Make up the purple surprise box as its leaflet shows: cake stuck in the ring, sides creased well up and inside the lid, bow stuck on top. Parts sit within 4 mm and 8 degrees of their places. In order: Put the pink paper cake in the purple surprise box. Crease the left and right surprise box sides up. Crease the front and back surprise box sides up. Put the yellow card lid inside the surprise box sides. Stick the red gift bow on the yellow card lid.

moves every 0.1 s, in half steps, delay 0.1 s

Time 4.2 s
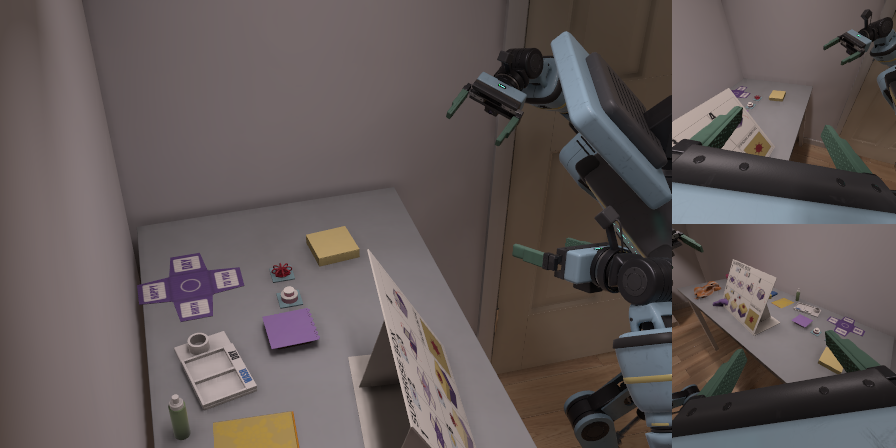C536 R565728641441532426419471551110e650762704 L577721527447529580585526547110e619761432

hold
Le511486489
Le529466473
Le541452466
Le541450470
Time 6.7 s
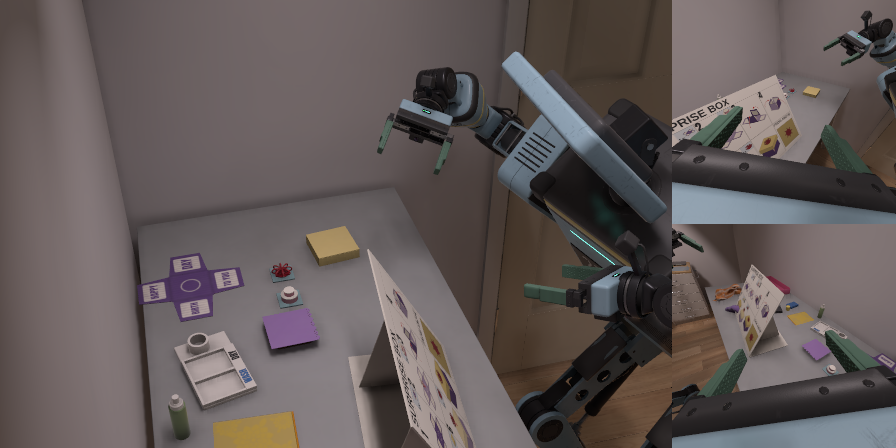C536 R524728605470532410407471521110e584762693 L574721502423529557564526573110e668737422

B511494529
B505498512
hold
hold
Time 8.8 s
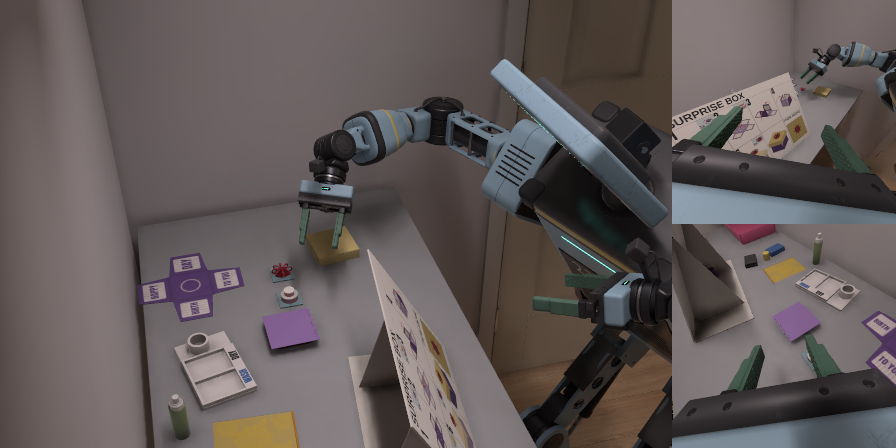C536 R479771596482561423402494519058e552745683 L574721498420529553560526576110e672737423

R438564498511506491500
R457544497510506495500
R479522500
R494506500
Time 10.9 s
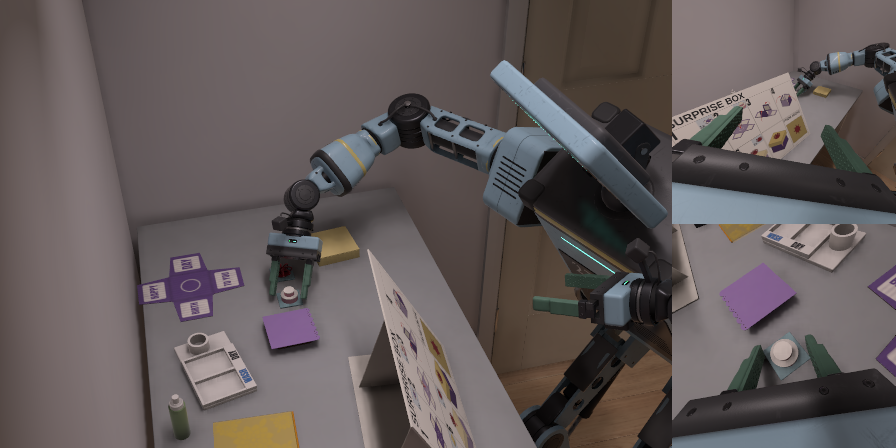C536 R464799592484570430403500522058e535738670 L574721498420529553560526576110e672737423

R500500500500500500497
hold
R500500500500500500497
hold
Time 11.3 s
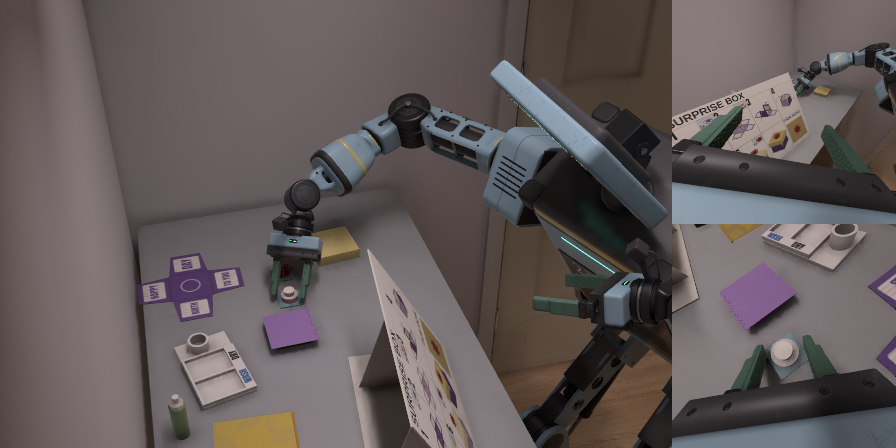C536 R464799592484570430403500522049e535738670 L574721498420529553560526576110e672737423

R500500500500500500497
hold
R500500500500500500497
hold
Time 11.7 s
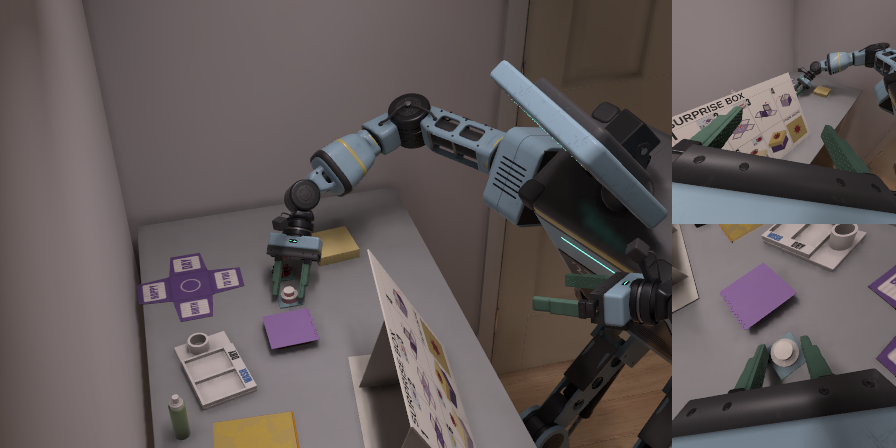C536 R464799592484570430403500522046e535738670 L574721498420529553560526576110e672737423

R500500500500500500497
hold
R500500500500500500497
hold
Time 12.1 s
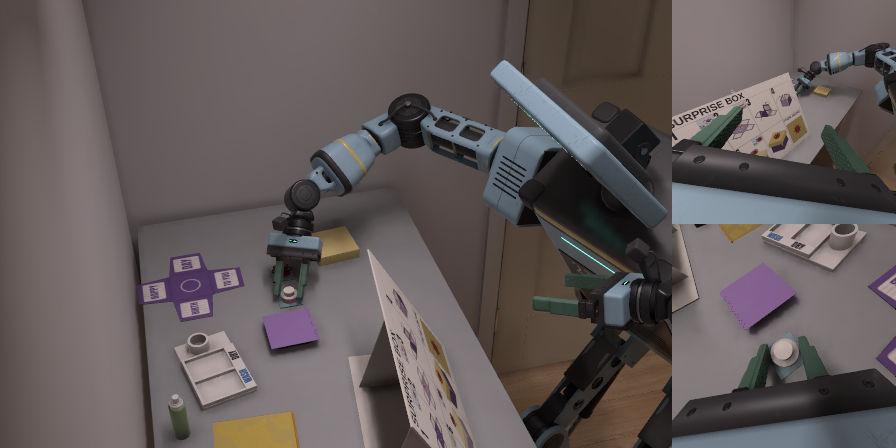C536 R464799592484570430403500522040e535738670 L574721498420529553560526576110e672737423

R500500500500500500497
hold
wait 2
R498470501
R489444503500504500500
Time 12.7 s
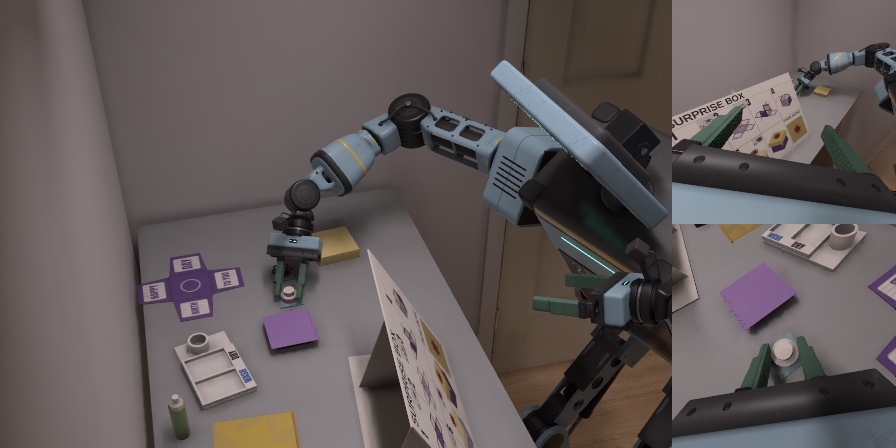C536 R464799592484570430403500522036e535738670 L574721498420529553560526576110e672737423

R455446509500518500500
R419462519500534500500
R390482525500544500500
R376498531502550501500
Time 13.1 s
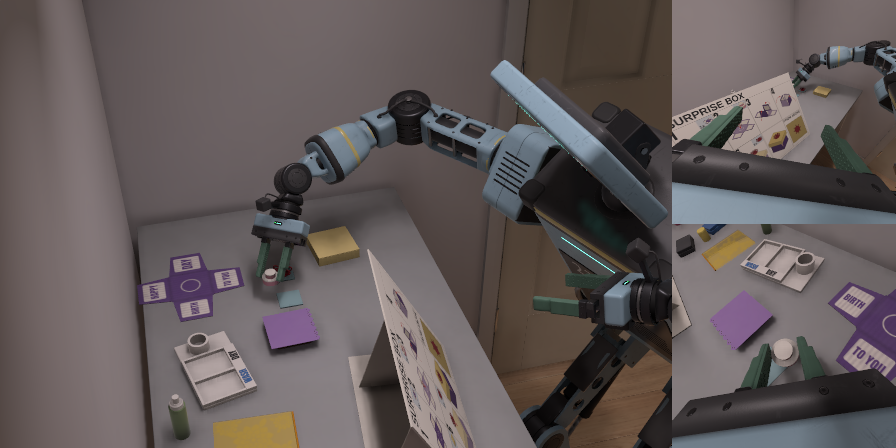C536 R451788595472569434408500539036e534735668 L575721498420529553560526576110e672737423

R371506534502554501500
R370508536502554501500
R376508536502552501500
R388510531501546502500
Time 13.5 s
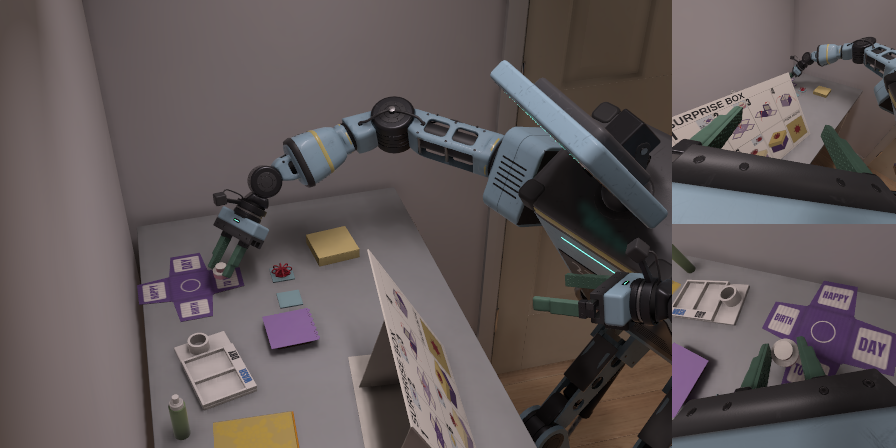C536 R423789603450570450430501571036e524732655 L574721498420529553560526576110e672737423

R425518521499532502500
R461528511500518500500
R483520507502510501500
hold
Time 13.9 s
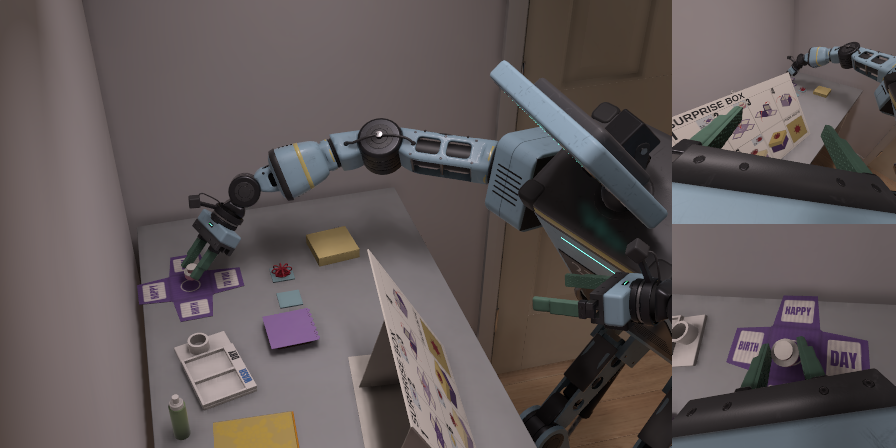C536 R409793607440570461447501585036e516737639 L574721498420529553560526576110e672737423

hold
R500500500499500502500
hold
hold
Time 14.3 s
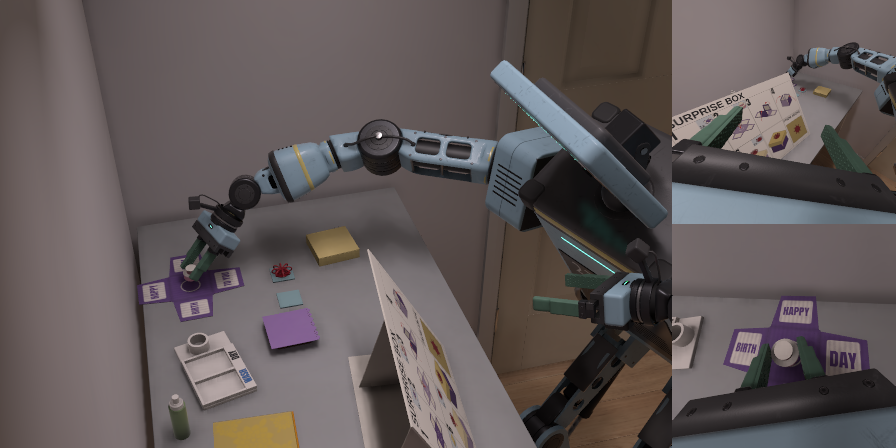C536 R409793607439569462447500585036e516737639 L574721498420529553560526576110e672737423

hold
R494516500
R487530500
R490528499
R496516501
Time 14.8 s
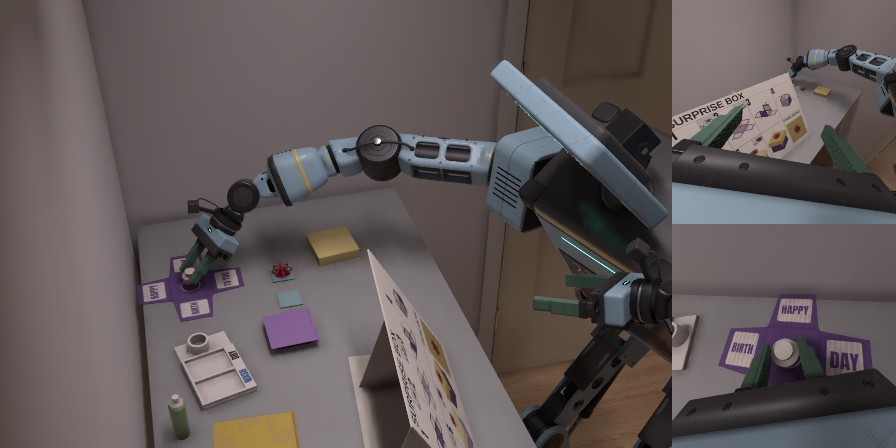C536 R407797607439569462447500585036e515742635 L574721498420529553560526576110e672737423

R500510500
R500512500
hold
hold
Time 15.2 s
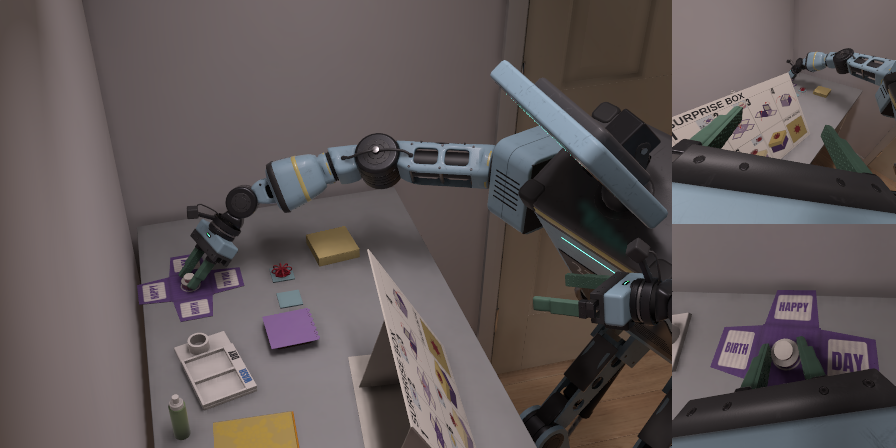C536 R407799607439569462447500585036e515743634 L575721498420529553560526576110e672737423

hold
hold
hold
R500502500
R500504500
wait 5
R500494500
R500484500
R500484500
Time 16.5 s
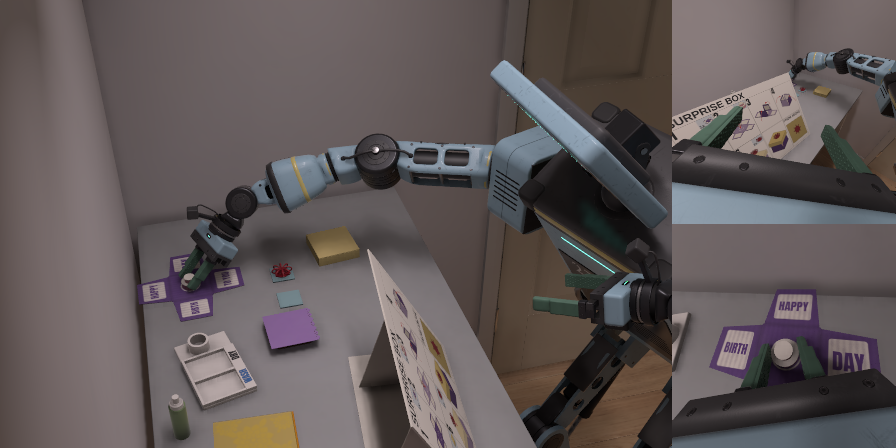C536 R407798607439569462447500585036e515743635 L574721498420529553560526576110e672737423

hold
hold
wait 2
R504472495500496500500
R514448488500490500500
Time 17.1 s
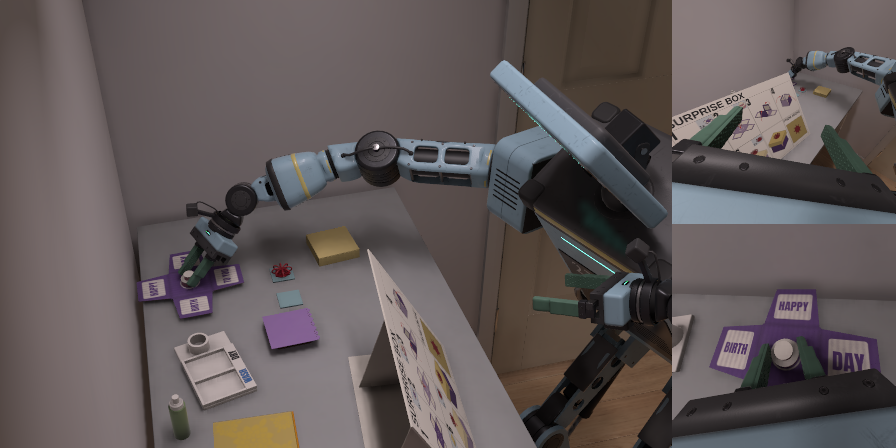C536 R407797607439569462447500585036e515742635 L574721498420529553560526576110e672737423

R543448469500472500500
R572464449500452500500
R588476437498442499500
R599484430499436498500
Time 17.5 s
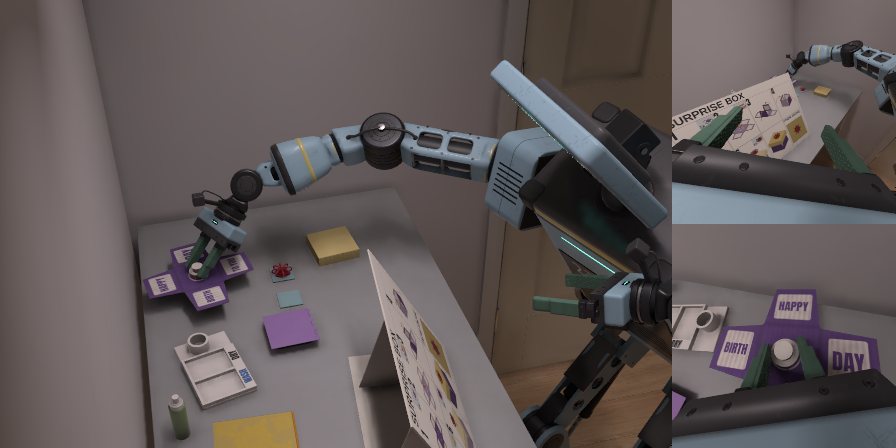C536 R416787600448569450431500572036e518735644 L575721498420529553560526576110e672737423

R603486429499432498500
R605486429498432499500
R604486433498432499500
R603486435498432499500
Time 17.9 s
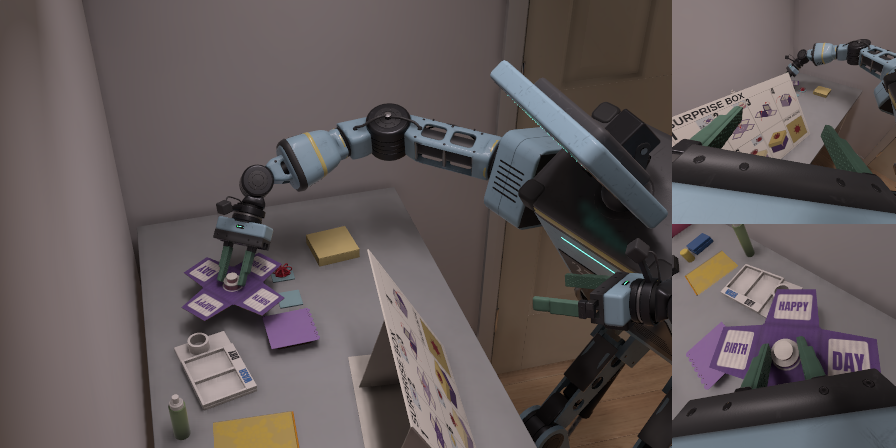C536 R441784583482570431403500525036e521733650 L574721498420529553560526576110e672737423

R606488434498432499500e492504485 Le500502500
R603488437498436499500e489504480
R584492450501446498500
R561494464501460498500
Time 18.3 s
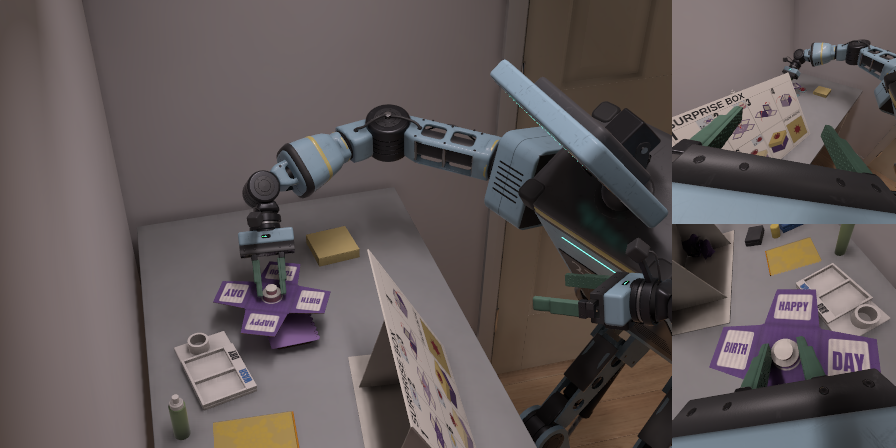C536 R460781571512570429402499482036e520733648 L574721498420529553560526576110e672737423

R534496479499478498500
R511498493498492499500
hold
hold
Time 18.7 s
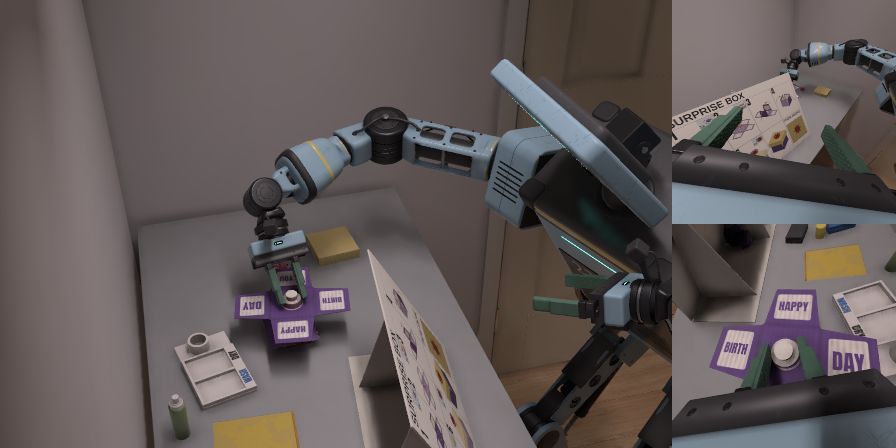C536 R469780566526570433407500464036e519733645 L574721498420529553560526576110e672737423

hold
B499500499
B491499494
B476496484
B462493474
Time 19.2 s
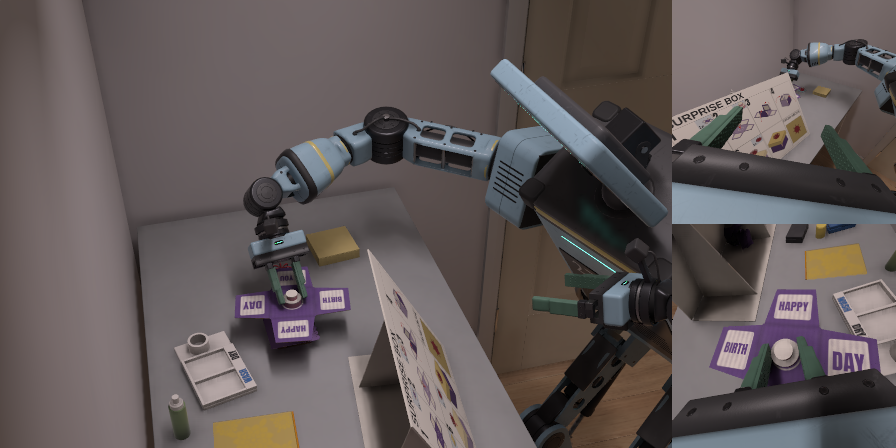C536 R469781568526570433407500464036e520733646 L574721499421529554561525575110e672737423

B452492467
B449492466
B453493469
R501500496 B464495476
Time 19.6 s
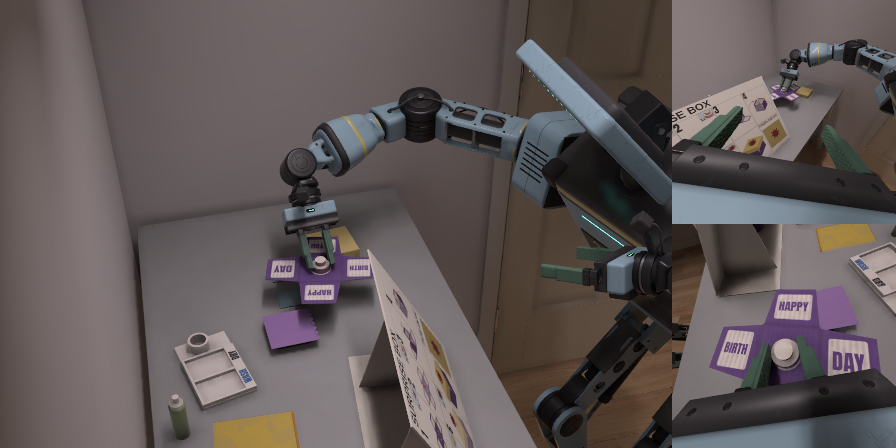C536 R485780598519569431404500473036e543733670 L584721519426529561567526569110e674737434

B479497486
hold
hold
hold
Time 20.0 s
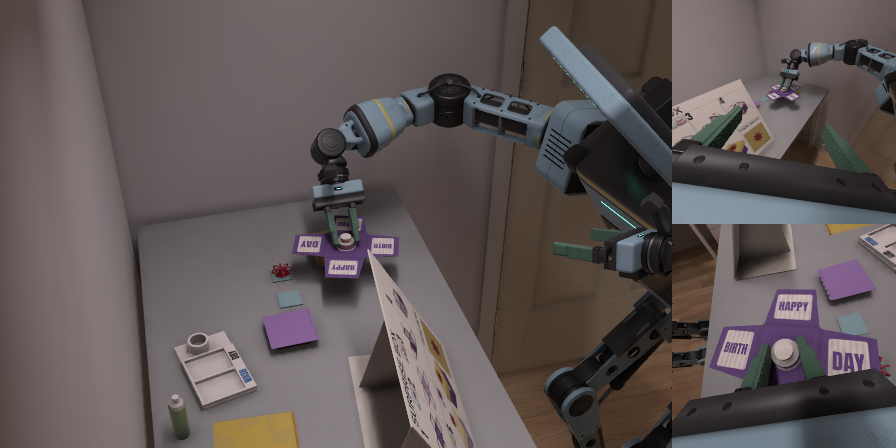C536 R495780612516569430403500478036e556733682 L590721529429529564570526566110e675737440

hold
hold
hold
hold
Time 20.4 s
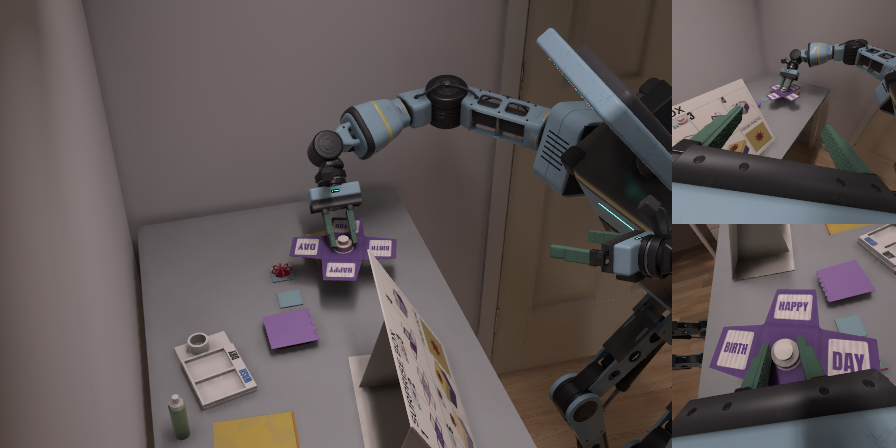C536 R495780612516569430403500477036e556733682 L589721529429529564570526566110e675737440

hold
hold
R522504485500494500500
R547510471500488500500
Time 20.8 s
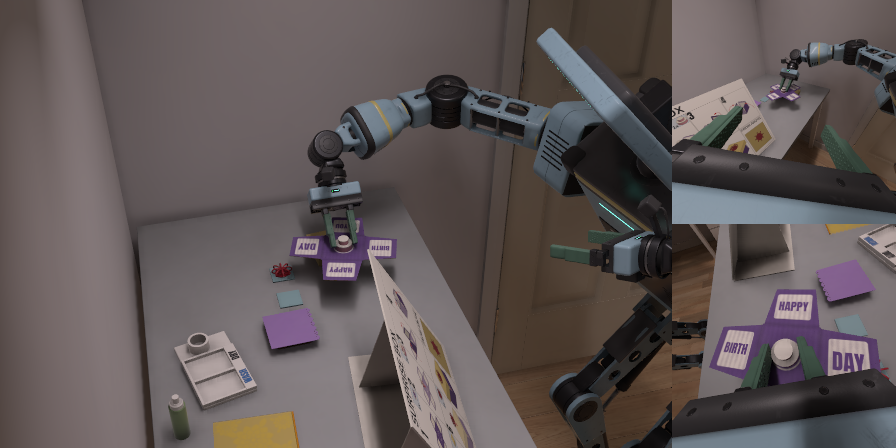C536 R497781611517570430403500476036e556733682 L589721529429529564570526566110e675737440

R567512459500484500500
R578514451500482500500
R582516450500482500500
R585518448500480498500
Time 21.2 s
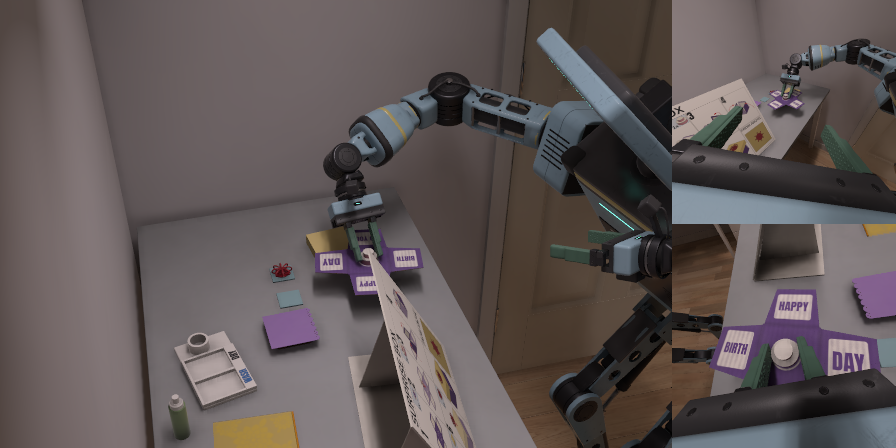C536 R511784602525570433406500465036e557733684 L589721529429529564570526566110e675737440

R582516450500480498500
R578518453500482500500
R560528464498486500500
R540538476498490498500
